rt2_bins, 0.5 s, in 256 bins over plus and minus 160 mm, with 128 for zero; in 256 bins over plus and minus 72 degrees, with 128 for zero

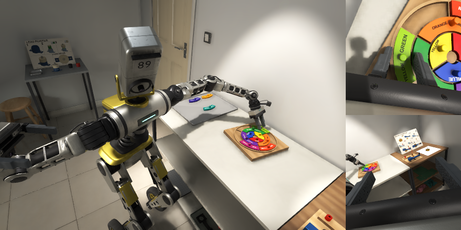R 162 -398 451, 73 68 -7, 68 -73 3, 110. L 411 680 56, 57 -8 -82, -14 -99 0, 40. Base. Camera 639 -448 786, -55 63 -55, 74 67 3

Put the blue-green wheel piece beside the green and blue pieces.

0 128 128 128 128 128 128 0 128 128 159 128 128 128 162 128 128 128
